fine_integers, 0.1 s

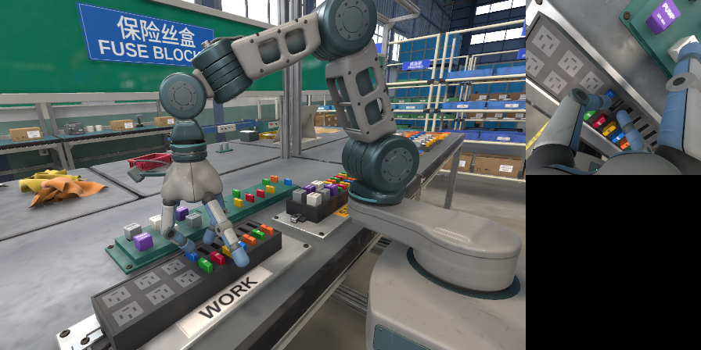R 443 265 74, 1 3 -100, -5 -100 -3, 20, tips 0 -18 155, 124 0 138, 0 21 157, -124 0 139. Base. Camera 69 504 326, 62 -73 -29, -77 -64 -4
44280,26534,7395,-31124,786,-117,2000,0,-1765,15475,12389,0,13827,0,2135,15735,-12356,0,13858,0,0,0

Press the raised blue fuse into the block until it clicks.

44210,26202,7786,-31369,834,-3,3071,0,-2865,16075,12433,0,13806,0,2146,15731,-12376,0,13815,3,0,-1
